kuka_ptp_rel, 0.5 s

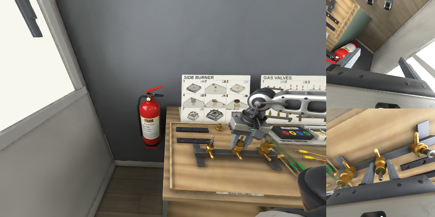R joints 57 111 -70 122 -86 74 -128, 254 -468 91, 0 0 -100, 64 77 0, 33. L joints 147 3 -133 45 -27 111 -150, 455 101 476, 0 0 -100, 0 100 0, 110. Torso joints 429. Base. Head -29 32. Camera 119 -43 464, 75 -41 -52, -48 -88 0

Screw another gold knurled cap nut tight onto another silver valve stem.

R: PTP_REL {A1 -0.62, A2 0.02, A3 0.60, A4 -0.26, A5 0.55, A6 0.06, A7 55.63}
R: GRIP(24.3)
L: PTP_REL {A1 -0.03, A2 -0.12, A3 0.01, A4 -0.35, A5 0.00, A6 0.23, A7 -0.08}
SET_torso({t1 -0.9})
